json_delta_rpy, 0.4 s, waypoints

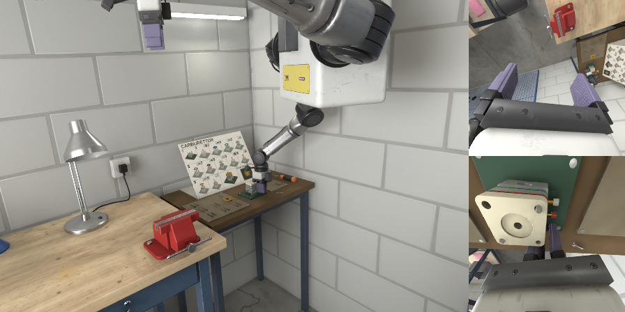R 55 -602 20, 0 0 -100, -70 -71 0, 12. L 448 -30 691, 0 0 -100, 0 -100 0, 94. Base. Camera 385 841 618, -13 -95 -27, -99 16 -6

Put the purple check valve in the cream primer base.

{"right": {"position": {"x": 1.8, "y": -2.0, "z": 83.2}, "rotation": {"roll": -0.1, "pitch": 0.0, "yaw": 0.6}, "grip": 0.09}, "left": {"position": {"x": -0.1, "y": -0.1, "z": 0.0}}, "base": {"forward": 0.2, "left": 0.1, "turn_left": 0.0}}
